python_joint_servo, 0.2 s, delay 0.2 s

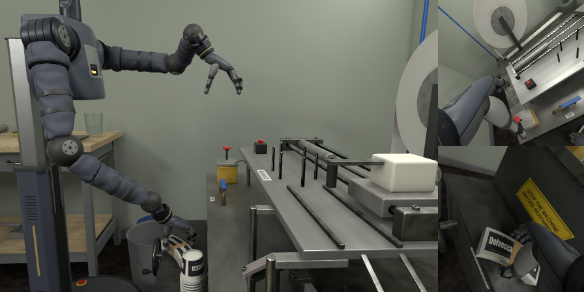R joints 8 15 -41 56 31 -17 -14, 427 -127 32, 0 0 -100, 84 54 0, 74, tips 15 3 124, 21 93 126, 4 92 125, -12 92 122, -28 94 107. L joints 85 6 -74 84 -133 94 -110, 594 -64 595, 0 0 -100, -100 0 0, 96, tips 15 12 123, 21 -106 124, 4 -106 125, -13 -107 122, -28 -104 102. Torso joints 841. Camera 531 -1147 588, 5 98 -18, 100 -5 0
right.servo_j([0.145, 0.267, -0.714, 0.970, 0.546, -0.300, -0.238])
right.gripper.move(0.074)
right.move_thumb(0.015, 0.003, 0.124)
right.move_index(0.021, 0.093, 0.126)
right.move_middle(0.004, 0.092, 0.125)
right.move_ring(-0.012, 0.092, 0.122)
right.move_little(-0.028, 0.094, 0.107)
left.servo_j([1.475, 0.098, -1.294, 1.460, -2.325, 1.634, -1.911])
left.gripper.move(0.096)
left.move_thumb(0.015, 0.012, 0.123)
left.move_index(0.021, -0.106, 0.124)
left.move_middle(0.004, -0.106, 0.125)
left.move_ring(-0.013, -0.107, 0.122)
left.move_little(-0.028, -0.104, 0.102)
torso.move(0.841)

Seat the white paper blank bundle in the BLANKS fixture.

right.servo_j([0.165, 0.262, -0.743, 0.922, 0.583, -0.267, -0.255])
right.gripper.move(0.072)
right.move_thumb(0.015, 0.003, 0.125)
right.move_index(0.021, 0.091, 0.126)
right.move_middle(0.004, 0.091, 0.125)
right.move_ring(-0.012, 0.091, 0.122)
right.move_little(-0.028, 0.093, 0.108)
